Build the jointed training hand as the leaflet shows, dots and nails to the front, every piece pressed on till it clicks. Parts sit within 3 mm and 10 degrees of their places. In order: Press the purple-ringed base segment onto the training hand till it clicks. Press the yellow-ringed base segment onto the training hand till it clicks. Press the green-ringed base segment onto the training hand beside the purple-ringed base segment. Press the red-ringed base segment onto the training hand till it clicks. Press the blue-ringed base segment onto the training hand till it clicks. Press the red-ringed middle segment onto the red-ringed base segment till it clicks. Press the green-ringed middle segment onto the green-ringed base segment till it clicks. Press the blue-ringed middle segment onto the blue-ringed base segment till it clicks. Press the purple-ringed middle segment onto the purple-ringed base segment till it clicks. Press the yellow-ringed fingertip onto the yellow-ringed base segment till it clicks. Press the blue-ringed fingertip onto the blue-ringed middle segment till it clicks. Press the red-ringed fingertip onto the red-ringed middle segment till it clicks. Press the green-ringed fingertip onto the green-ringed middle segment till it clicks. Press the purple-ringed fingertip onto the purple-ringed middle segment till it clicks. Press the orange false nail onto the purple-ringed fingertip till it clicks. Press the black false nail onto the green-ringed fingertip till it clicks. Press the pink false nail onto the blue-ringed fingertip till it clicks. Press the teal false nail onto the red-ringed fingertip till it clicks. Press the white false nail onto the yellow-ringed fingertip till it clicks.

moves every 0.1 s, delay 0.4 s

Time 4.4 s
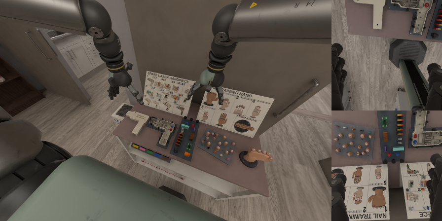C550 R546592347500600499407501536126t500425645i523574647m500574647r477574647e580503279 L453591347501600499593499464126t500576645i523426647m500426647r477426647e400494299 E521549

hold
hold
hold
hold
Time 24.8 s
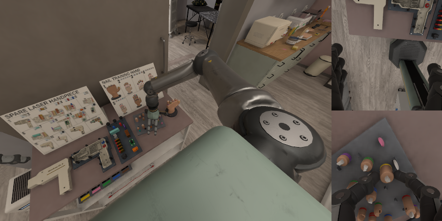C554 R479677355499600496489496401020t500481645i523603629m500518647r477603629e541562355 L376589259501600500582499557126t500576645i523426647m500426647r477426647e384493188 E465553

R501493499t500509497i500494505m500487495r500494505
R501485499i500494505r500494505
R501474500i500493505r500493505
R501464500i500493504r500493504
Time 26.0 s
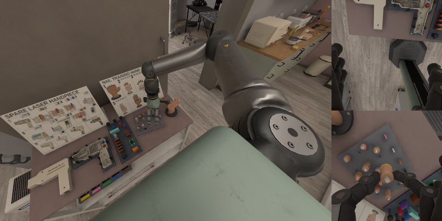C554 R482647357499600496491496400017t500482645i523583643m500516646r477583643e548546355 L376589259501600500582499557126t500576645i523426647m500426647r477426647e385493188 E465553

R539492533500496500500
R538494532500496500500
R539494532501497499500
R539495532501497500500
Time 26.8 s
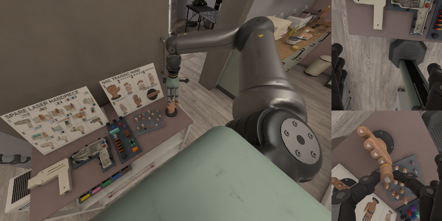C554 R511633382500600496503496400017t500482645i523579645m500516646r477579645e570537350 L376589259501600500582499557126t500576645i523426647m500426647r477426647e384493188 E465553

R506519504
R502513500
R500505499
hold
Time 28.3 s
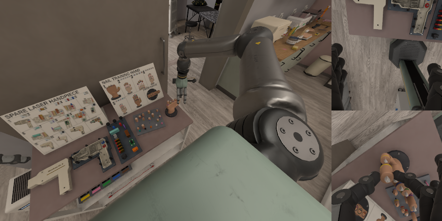C554 R524644394500600496508496400017t500482645i523579645m500516646r477579645e573542350 L376589259501600500582500557126t500576645i523426647m500426647r477426647e384493188 E465553

R501514499
R500514499499500501500
R500511499
R501509498
R500507498
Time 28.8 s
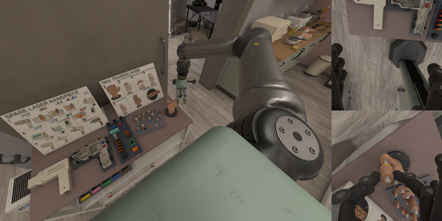C554 R524647394500600495508495400017t500482645i523579645m500516646r477579645e573544350 L376589259501600500582500557126t500576645i523426647m500426647r477426647e384493188 E465553

R500504499
R500501499
hold
hold
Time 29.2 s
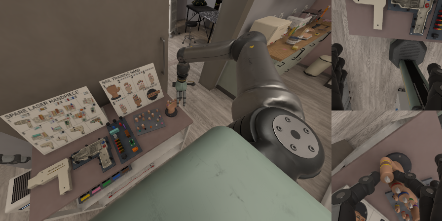C554 R524652394499600494508494400017t500482645i523579645m500516646r477579645e572546351 L376589259501600500582500557126t500576645i523426647m500426647r477426647e384493188 E465553

R501500499t500511496i500500499m500484494r500500499
R501502499t500518492i500502499m500474488r500502499
R500504499t500522490i500501499m500469484r500501499
R500506498i500499500m500468484r500499500
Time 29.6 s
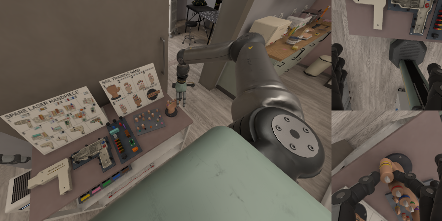C554 R524654394499600494508494400017t500482645i523579645m500516646r477579645e571547351 L376589259501600500582500557126t500576645i523426647m500426647r477426647e384493188 E465553

R501507498
R501508499
R501508499t500520491
hold
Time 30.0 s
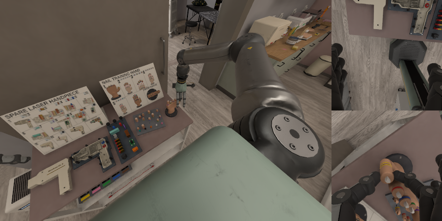C554 R524655394499600494508495400016t500483644i523580644m500516646r477580644e571547351 L376589259501600500582500557126t500576645i523426647m500426647r477426647e384493188 E465553

hold
R501502499t500510496m500483493
R501503498t500499500m500499500
R501503498m500501500
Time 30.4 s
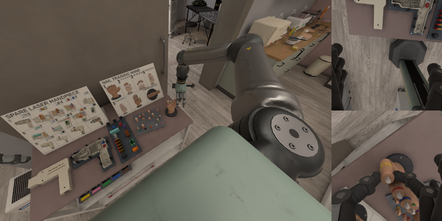C553 R524655395499600495507495400015t500483644i523578645m500516646r477578645e570548352 L376590260501600500582499557126t500576645i523426647m500426647r477426647e384493189 E465553

R501501498
R501500498t500499500
Ri500502499m500501500r500502499
Rt500498500m500502500
hold
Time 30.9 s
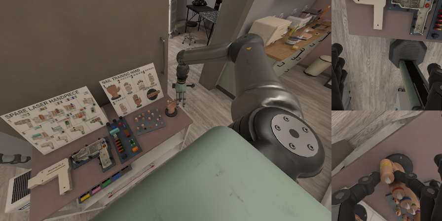C554 R524655394499600494508494400019t500482644i523578645m500518646r477578645e571548351 L376590259501600500582500557126t500576645i523426647m500426647r477426647e384493188 E465553

Rm500501500
Rt500499500
R500498499
R500491499t500501500
R499483498t500501500i500505498r500505498
R495471496500499500500t500499500i500514492r500514492
R488462493500498500500i500516490m500501500r500516490
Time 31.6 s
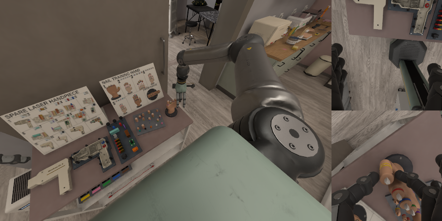C554 R524655394499600494508494400023t500479644i523580644m500520646r477580644e571548351 L376589259501600500582500557126t500576645i523426647m500426647r477426647e384493188 E465553

R473466487500496500500t500498501i500515490r500515490
R459478481500495499500i500511492r500511492
R451488478500494499500e466492508
R448495477500493500500e464492507
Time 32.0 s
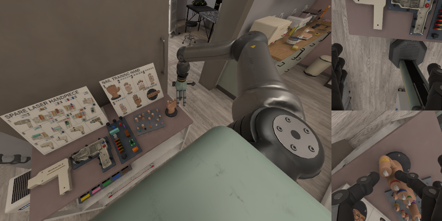C554 R523649393499600494508494400023t500480644i523585641m500520646r477585641e572545350 L376589259501600500582500557126t500576645i523426647m500426647r477426647e384493188 E465553

R449499477500493500500i500502498r500502498
R450501476500492500500
R453509477501492500500
R458519480501493500500
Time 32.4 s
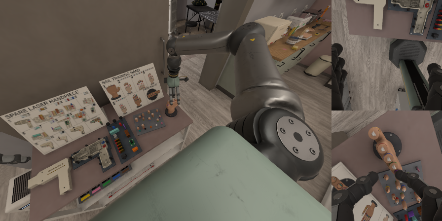C554 R507638387500600495515495401026t500478645i523600631m500521646r477600631e565540352 L376589259500600500582500557126t500576645i523426647m500426647r477426647e384493188 E465553

R467533484500494500500
R477543489500494501500
R488543494500495501500
R496536497
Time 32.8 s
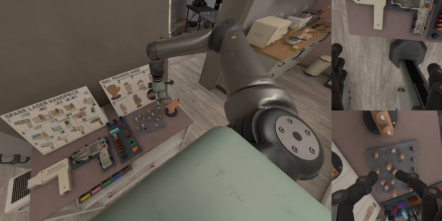C554 R486639377501600495527495404026t500477645i523602629m500521646r477602629e548539354 L376589259501600500582500557126t500576645i523426647m500426647r477426647e384493188 E465553

R500526498501498500500
R501516499e492507498
R501507499
R501501500500500501500
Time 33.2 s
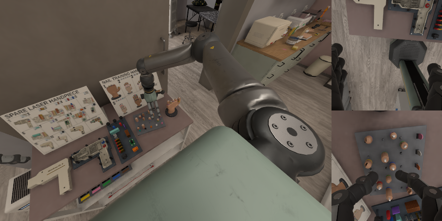C554 R474656372502600495535495406026t500477645i523602629m500521646r477602629e536549355 L376589259501600500582499557126t500576645i523426647m500426647r477426647e385493188 E465553

hold
hold
R501499499
hold
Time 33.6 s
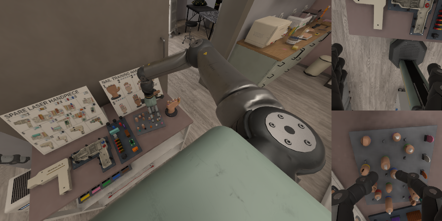C554 R474664372502600496537495407026t500477645i523602629m500521646r477602629e532553354 L376589259501600500582499557126t500576645i523426647m500426647r477426647e385493188 E465553

R501502499
R501507499
R501513499
R501518500
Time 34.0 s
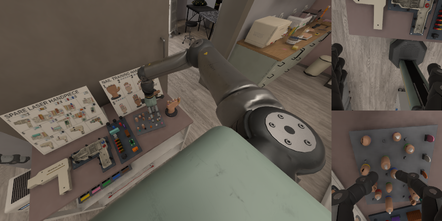C554 R474664372502600496537495407026t500477645i523602629m500521646r477602629e533553354 L376589259501600500582499557126t500576645i523426647m500426647r477426647e385493188 E465553

R501519500
R501516499
R500512499
R501508499
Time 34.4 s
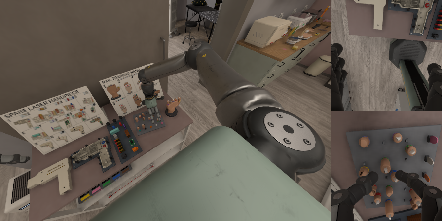C554 R474669372502600496537495407026t500477645i523602629m500521646r477602629e532555354 L376589259501600500582499557126t500576645i523426647m500426647r477426647e385493188 E465553

R501504499
hold
hold
Rt500502500m500499500
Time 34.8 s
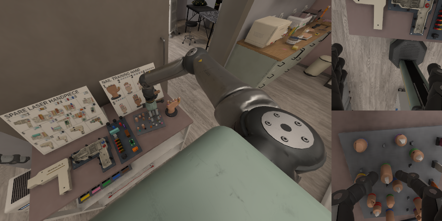C554 R474676372502600496537495407026t500477645i523602629m500521646r477602629e530560354 L376589259501600500582499557126t500576645i523426647m500426647r477426647e385493188 E465553

Rt500505500m500496500
hold
Rt500505500m500496500
Rt500505500m500496500
Rt500502500m500496500
Rt500502499m500497499
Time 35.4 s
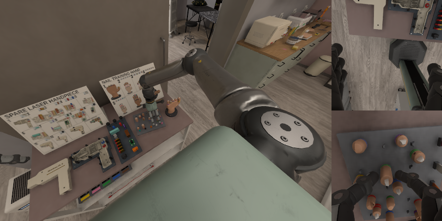C554 R474676371502600496537495407023t500479645i523602629m500520646r477602629e530560354 L376589259501600500582499557126t500576645i523426647m500426647r477426647e385493188 E465553

Rt500505498i500497503m500492497r500497503
Rt500508497i500494505m500488495r500494505
Rt500508497i500494505m500488495r500494505
R501498500t500509497i500494505m500488496r500494505
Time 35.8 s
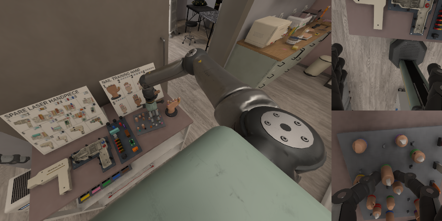C554 R474676372502600496537495407017t500483645i523602629m500517647r477602629e530560354 L376589259501600500582499557126t500576645i523426647m500426647r477426647e385493188 E465553

R501493500i500494505m500488496r500494505
R501485499i500493505r500493505
R501474499i500493504r500493504
R503464500500499500500i500493504r500493504
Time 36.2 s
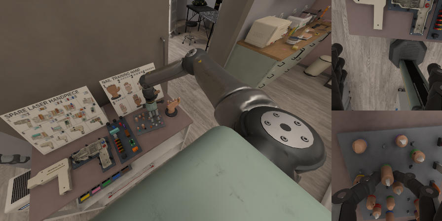C554 R474676371502600496537495407015t500483645i523598633m500516646r477598633e530560354 L376589259501600500582499557126t500576645i523426647m500426647r477426647e385493188 E465553

R509456502500497500500i500493504r500493504
R515454504500496500500i500493504r500493504e518469502
R522455506500495500500i500493504r500493504
R529459508500493499500
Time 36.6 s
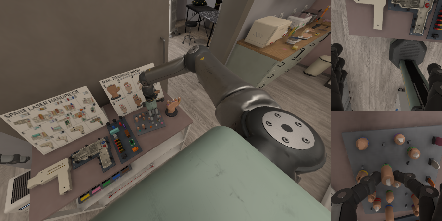C554 R474670372502600496537496407014t500484645i523590639m500516646r477590639e532557354 L376589259501600500582499557126t500576645i523426647m500426647r477426647e385493188 E465553

R535466510499493499500
R538468512499493500500
R540472512500493500500
R539475511500494500500
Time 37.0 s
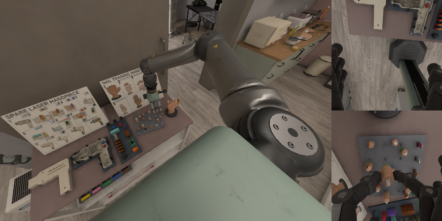C554 R480652374501600497542496409014t500484645i523582643m500516646r477582643e541545355 L376590259501600500582499557126t500576645i523426647m500426647r477426647e384493188 E465553

R534483510500496500500
R528493508500497499500
R517503504500498499500
R507508502
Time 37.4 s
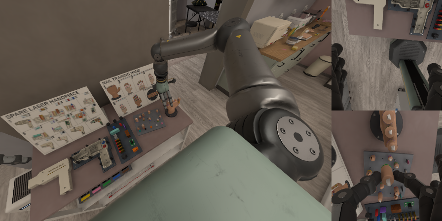C554 R496638379502600497552496415014t500484645i523579645m500516646r477579645e557537353 L376590259501600500582499557126t500576645i523426647m500426647r477426647e384494188 E465553

R502506500
hold
hold
R500504499499500499500
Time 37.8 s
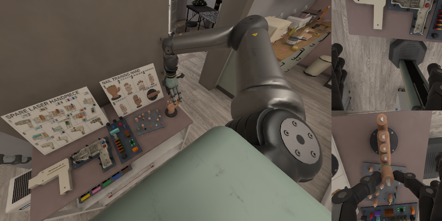C554 R507635382502600497556496417014t500484645i523579645m500516646r477579645e566536351 L376590259501600500582500557126t500576645i523426647m500426647r477426647e384493188 E465553

R500510500
R499513500498500499500
R499513500498500499500
R500512499e491503502
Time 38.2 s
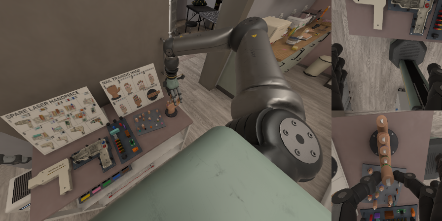C554 R508636383503600497556496417014t500484645i523579645m500516646r477579645e566537351 L376590259501600500582500557126t500576645i523426647m500426647r477426647e384493188 E465553

R501510498
R501506499
R501504499
R501502499
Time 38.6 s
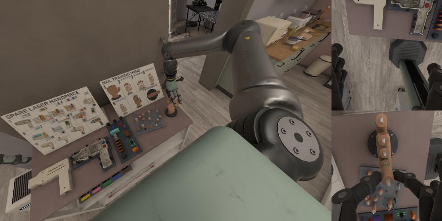C554 R508642383505600494556492417014t500484645i523579645m500516646r477579645e562539352 L376590259501600500582500557126t500576645i523426647m500426647r477426647e384493188 E465553

hold
hold
hold
Rt500510496m500484494
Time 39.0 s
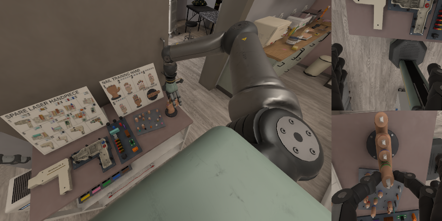C554 R508645383505600494556492418014t500484645i523579645m500516646r477579645e561540353 L376590259501600500582500557126t500576645i523426647m500426647r477426647e384493188 E465553

R500502499t500517493i500501499m500474488r500501499
R500505499t500521490i500500499m500469483r500500499
R501506499i500499500r500499500
R501507499m500469483
R501508499m500469484
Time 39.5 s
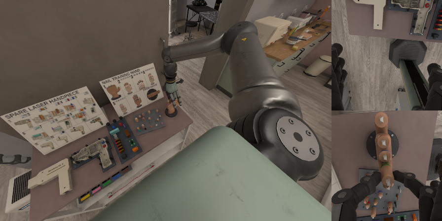C554 R508645383504600494556492418014t500484645i523579645m500515646r477579645e561540353 L376590259501600500582500557126t500576645i523426647m500426647r477426647e384493188 E465553

R502509499i500499501r500499501
hold
hold
R501501500t500510496m500483494
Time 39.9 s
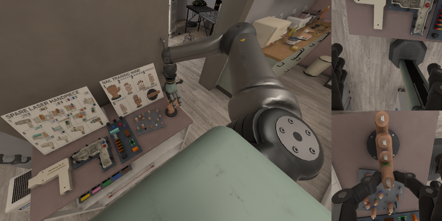C553 R507646384504600494556493417012t500485644i523579644m500515645r477579644e561541354 L376590259501600500582499557126t500576645i523426647m500426647r477426647e384493189 E465553

R502502499t500499500i500500499m500499500r500500499
R501502499m500500499
R502500498t500499500m500499500
Rt500499500i500501500m500499500r500501500
Rt500499500m500500499
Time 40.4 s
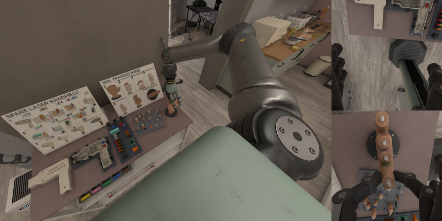C553 R507646384505600494556492417013t500485644i523578645m500516646r477578645e561541354 L376590260501600500582499557126t500576645i523426647m500426647r477426647e384493189 E465553

R501500499t500499500m500501500
Rt500499500m500501500
hold
Rt500499499
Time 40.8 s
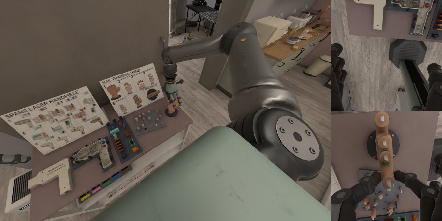C554 R508646383504600494556492418017t500483644i523578644m500518646r477578644e561541353 L376590259501600500582500557126t500576645i523426647m500426647r477426647e384493188 E465553

R500498499
R500493499t500500499
R499487498t500500501i500502499m500499500r500502499
R495481494500498500500t500499501i500509495m500500501r500509495
R487480489500496500500t500498501i500513493m500501500r500513493
R476494481500490500500i500513492m500501500r500513492
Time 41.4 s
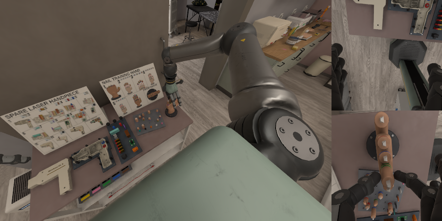C554 R508646383505600494556492418019t500482644i523579645m500518646r477579645e561541353 L376590259501600500582500557126t500576645i523426647m500426647r477426647e384493188 E465553

R467510475501484500500t500497500i500512492m500502500r500512492
R463518472501480500500i500511492r500511492
R463520473500477501500t500497500i500508494m500502500r500508494e463504503
R464521473500475501500i500505496r500505496
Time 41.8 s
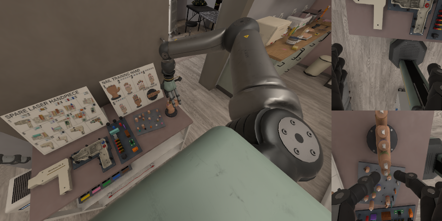C554 R503639380505600494560492420020t500481644i523588640m500519646r477588640e561538353 L376590259501600500582500557126t500576645i523426647m500426647r477426647e384493188 E465553

R464521472500474501500
R465521473500475501500i500502498r500502498
R466521473501476502500
R466521474501478502500
